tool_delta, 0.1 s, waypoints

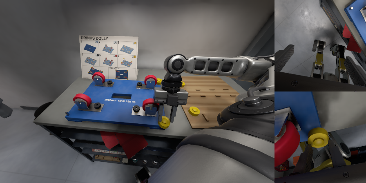R 115 326 202, -4 91 -41, 100 0 -10, 35. L -326 156 80, 0 100 0, 83 0 56, 110. Base. Head -34 42. Camera 1262, 0 67 74, 100 0 0

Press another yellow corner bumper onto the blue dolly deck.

R509538463500512500500 L500500501 B500500500 E502501
